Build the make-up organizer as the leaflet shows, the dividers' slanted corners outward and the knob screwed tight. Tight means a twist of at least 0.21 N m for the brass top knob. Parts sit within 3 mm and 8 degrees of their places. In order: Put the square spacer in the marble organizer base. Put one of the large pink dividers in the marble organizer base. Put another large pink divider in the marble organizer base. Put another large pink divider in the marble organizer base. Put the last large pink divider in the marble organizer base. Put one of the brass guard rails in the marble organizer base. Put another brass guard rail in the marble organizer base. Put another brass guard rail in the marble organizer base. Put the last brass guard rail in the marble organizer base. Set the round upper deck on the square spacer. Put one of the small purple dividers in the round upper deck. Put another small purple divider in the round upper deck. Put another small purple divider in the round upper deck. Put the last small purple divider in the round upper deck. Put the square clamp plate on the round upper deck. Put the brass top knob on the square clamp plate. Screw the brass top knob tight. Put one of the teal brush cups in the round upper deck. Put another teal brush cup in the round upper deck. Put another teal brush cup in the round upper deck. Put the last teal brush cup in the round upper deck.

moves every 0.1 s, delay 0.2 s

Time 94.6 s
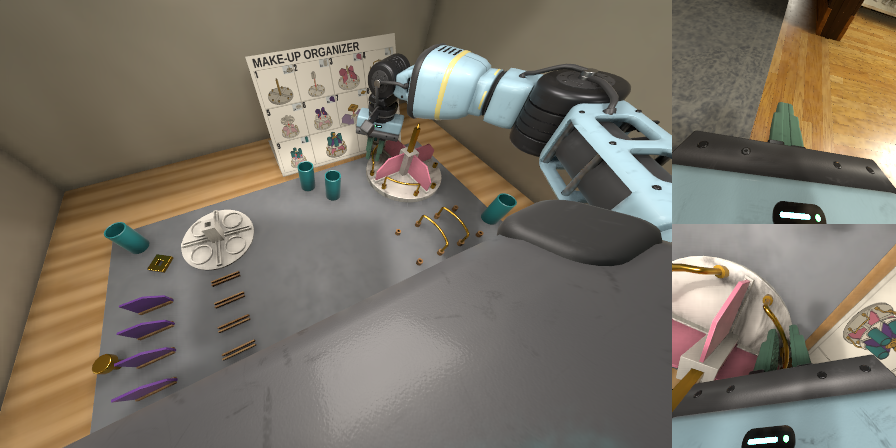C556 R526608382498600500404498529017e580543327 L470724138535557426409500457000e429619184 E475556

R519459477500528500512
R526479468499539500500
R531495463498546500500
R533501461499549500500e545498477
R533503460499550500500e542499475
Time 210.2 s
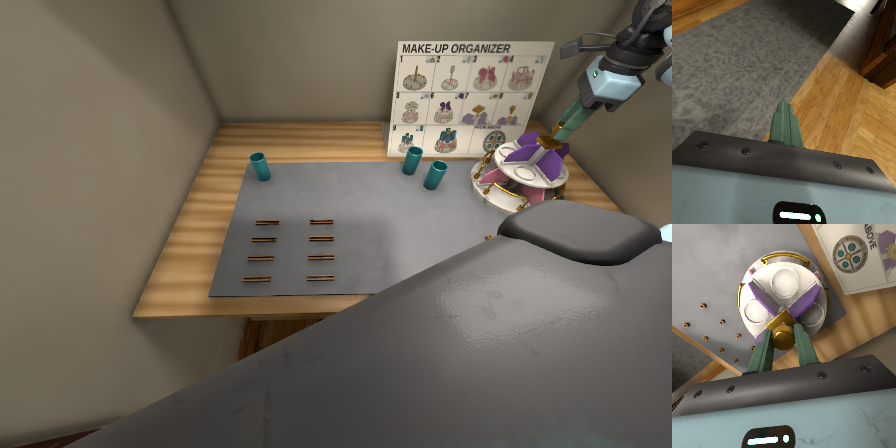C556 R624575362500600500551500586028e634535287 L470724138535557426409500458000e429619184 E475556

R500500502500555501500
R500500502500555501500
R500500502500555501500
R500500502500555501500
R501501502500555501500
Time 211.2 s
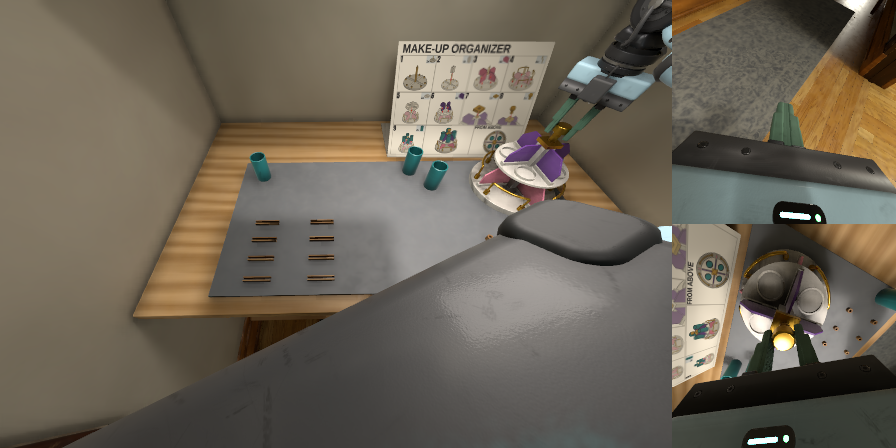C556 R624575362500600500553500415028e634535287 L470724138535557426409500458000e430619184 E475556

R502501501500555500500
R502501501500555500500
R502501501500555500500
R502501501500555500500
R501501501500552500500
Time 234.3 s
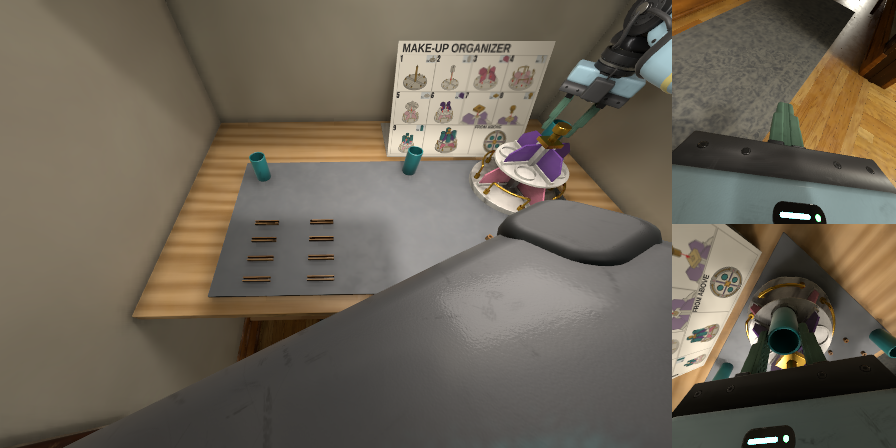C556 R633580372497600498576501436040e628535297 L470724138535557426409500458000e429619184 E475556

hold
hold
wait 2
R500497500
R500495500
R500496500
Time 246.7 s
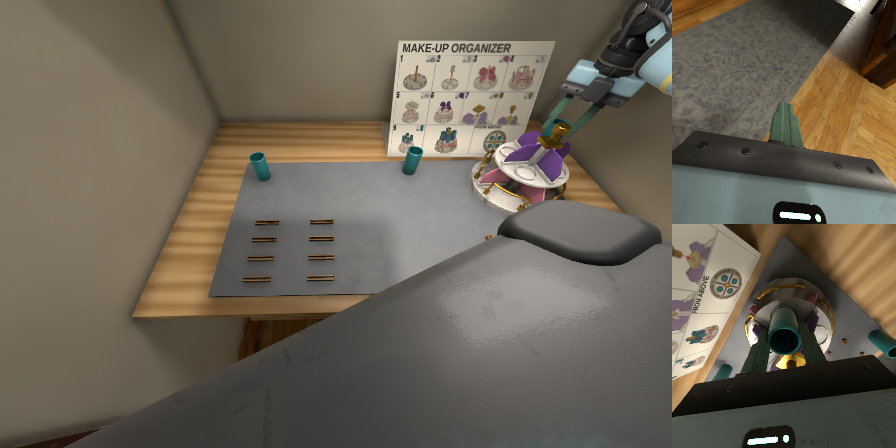C556 R633580372498600499576500436039e628535297 L470724138535557426409500457000e429619184 E475556

R500502500
hold
hold
R500501500500500500513
hold
hold
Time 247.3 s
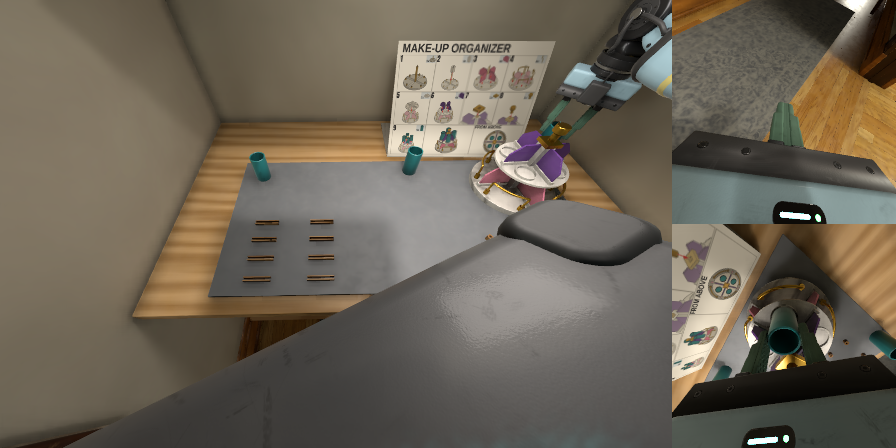C556 R633581372499600499576500436039e628535297 L470724138535557426409500457000e429619184 E475556

hold
R500491500
R500476500
R492462501500496500500
R479453502500489499500
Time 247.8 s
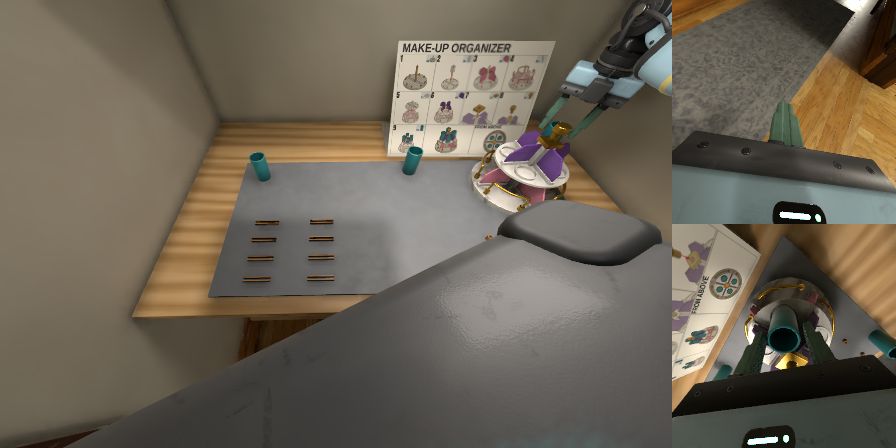C556 R633579372499600499576500436052e628535297 L470724138535557426409500458000e429619184 E475556

R462463503500479499508
R445488504500470499500
R436511506500464500500
R434522506500463500500
R435527506500465500500e489502513
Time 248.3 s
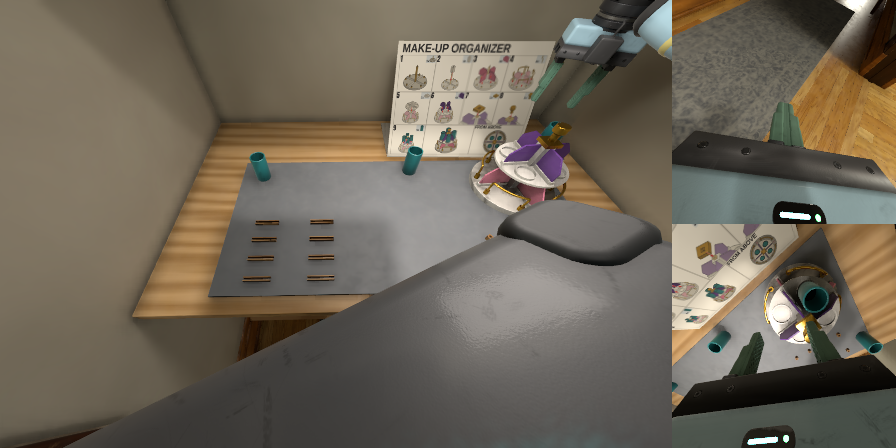C556 R614564374500600499594499467060e624532301 L470724138535557426409500458000e429619184 E475556

R436529505500465500500
R436529505500464501500
R436530506500465501500
R438529506501467501500
R444527505501469500500
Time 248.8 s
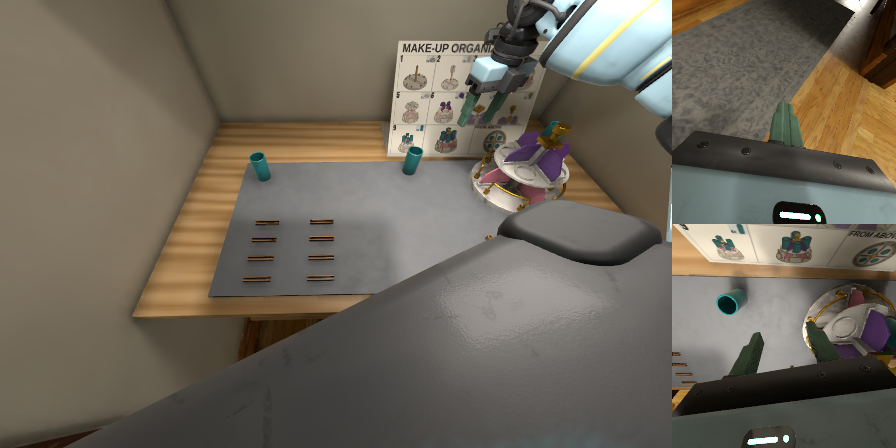C556 R579579377501600499594500533060e616534309 L470724138535557426409500458000e429619184 E475556

R456526503501475500500
R471526502500484501500
R485522502500492501500e491505505
R494515501e497501502
R499507501 Le499500500
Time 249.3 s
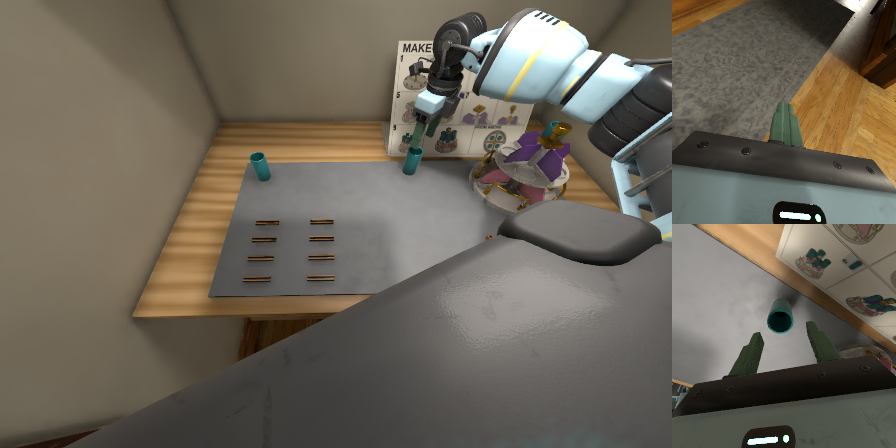C556 R555593379501600500570500571060e604538318 L470724138535557426409500458000e429619184 E475556

R501502500500500500500
R500499500
hold
hold
hold
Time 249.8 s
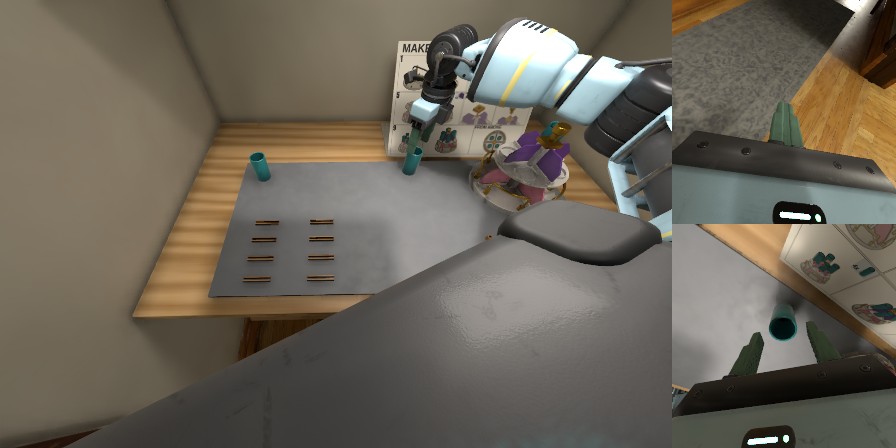C556 R555596379500600500569500572060e603538319 L470724138535557426409500457000e429619184 E475556

R500510499
R501519498
R501521498
R500516500
R500509500
R500503500
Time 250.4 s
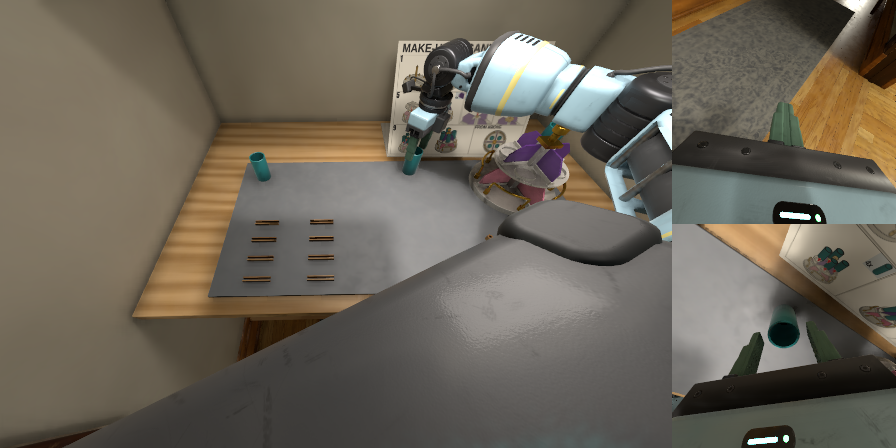C556 R555602378500600500569500572060e603541318 L470724138535557426409500458000e429619184 E475556

hold
R500499500500500500460
R500500500500500500460
R500500500500500500460
R500500500500500500460
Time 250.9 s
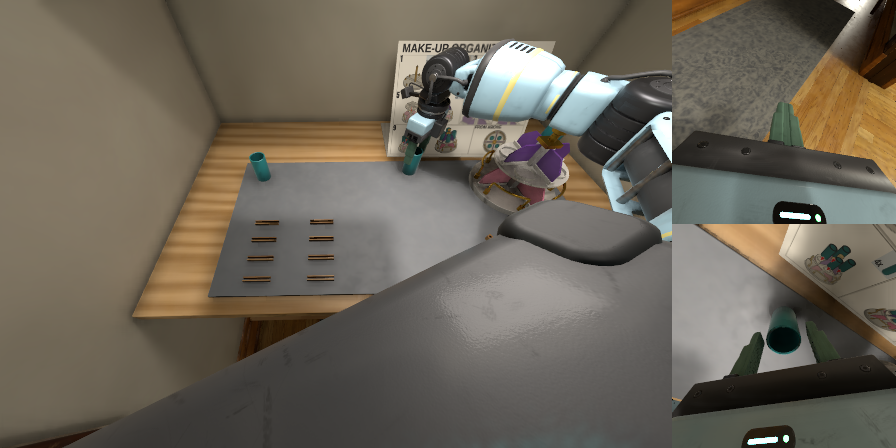C556 R555605378500600500569500572052e603541319 L470724138535557426409500458000e429619184 E475556

hold
hold
R500486500
R500470500
R503453499
R509445498500499500500
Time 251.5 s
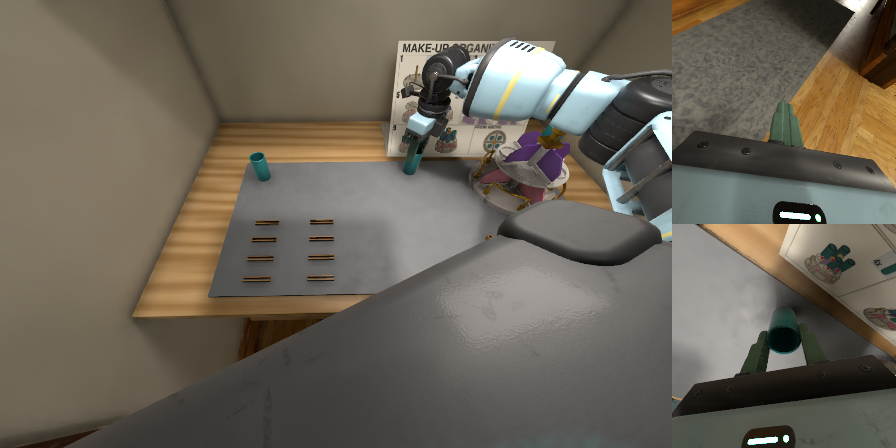C556 R555603378501600500569500572040e603541318 L470724138535557426409500457000e429619184 E475556

R528451496
R547467494500499500500
R559480493500498500500
R563488492500498500500
R564491492500498500500
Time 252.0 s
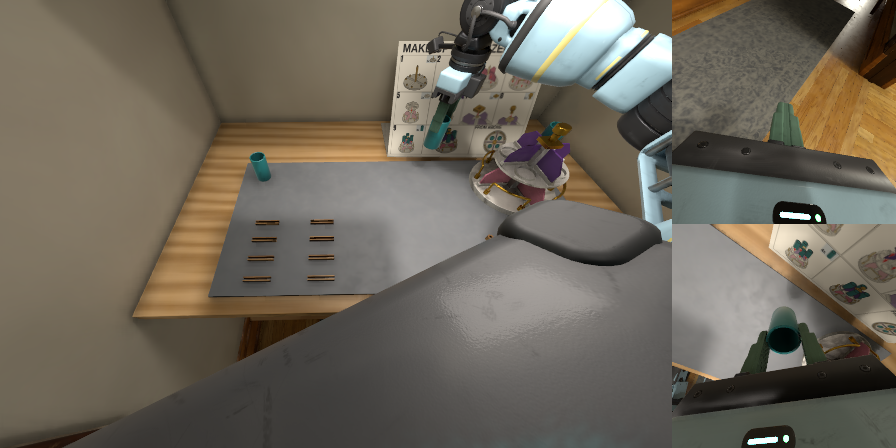C556 R566579377500600501569500573040e610534314 L470724138535557426409500458000e429619184 E475556

R564492492500498500500
R560493493500498500500
R554495493
R541501495500499499500
R528507497
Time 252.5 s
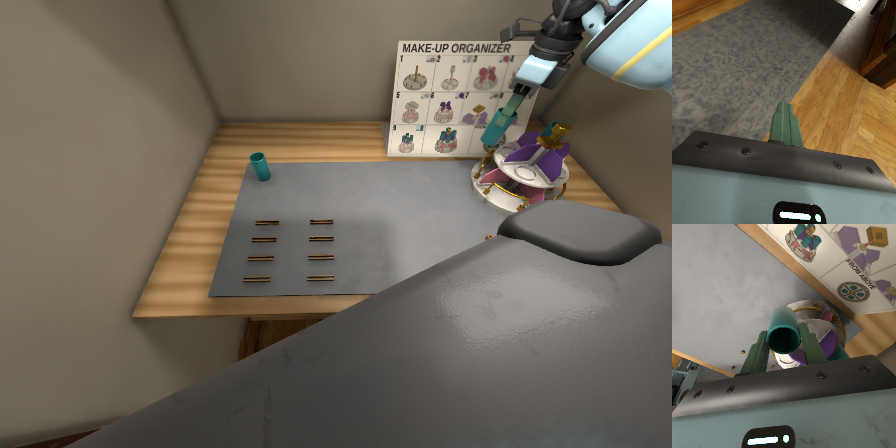C556 R600573373499600501565500576040e624534301 L470724138535557426409500458000e429619184 E475556

R513509499500499500500
R505508499
hold
hold
hold
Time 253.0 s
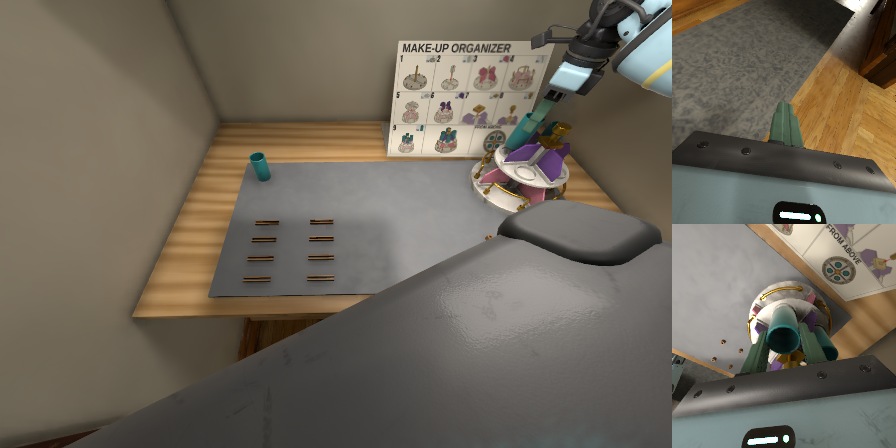C556 R613576371499600500564500577040e628535296 L470724138535557426409500458000e429619184 E475556

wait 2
R500501500
R501503499499500500500
R501505498
R501506499499500500500
R501506500
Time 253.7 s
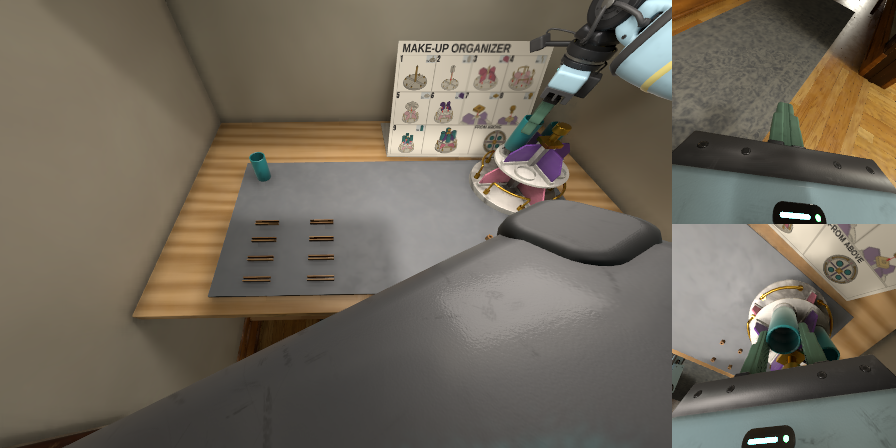C556 R614577371500600500564501577040e628535296 L470724138535557426409500457000e429619184 E475556

R500506500
R500506500
R500506500
R500505500
R500504500
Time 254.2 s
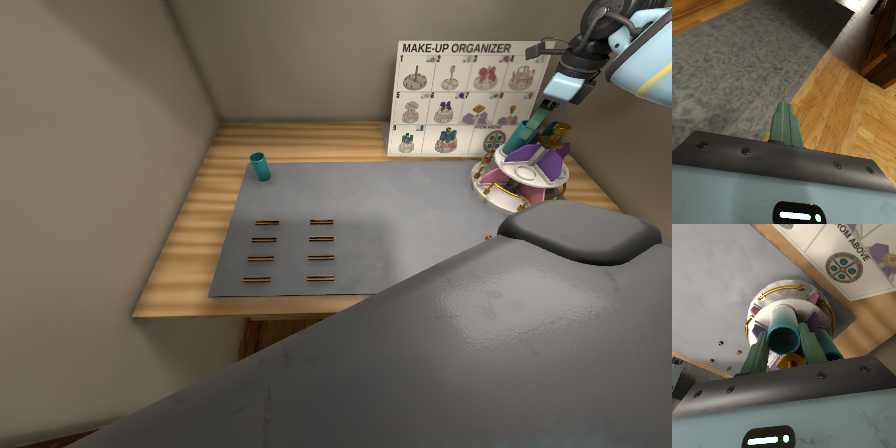C556 R614580371500600499564501577040e628536296 L470724138535557426409500457000e429619184 E475556

hold
hold
R500500500
hold
hold
hold
